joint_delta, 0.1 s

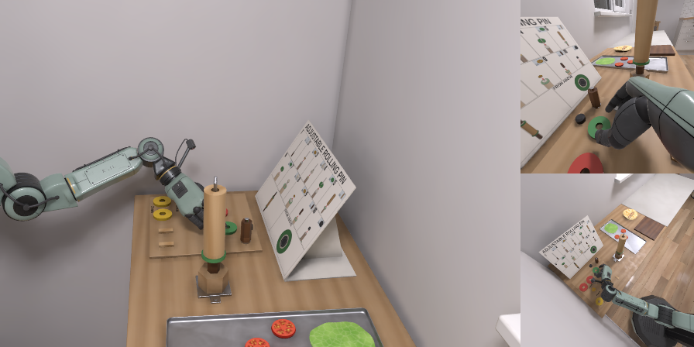R joints 2 30 76 -46 -78 115, 786 -181 851, 64 -17 -75, -25 -97 0, 28, tips 20 23 149, 20 88 150, 8 52 90, -13 48 80. Torso joints 564. Camera 192 -1276 1643, 49 74 -46, 85 -52 6

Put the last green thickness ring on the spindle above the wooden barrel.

R503518450496525523498t500502500i500498500m500500500r500501500
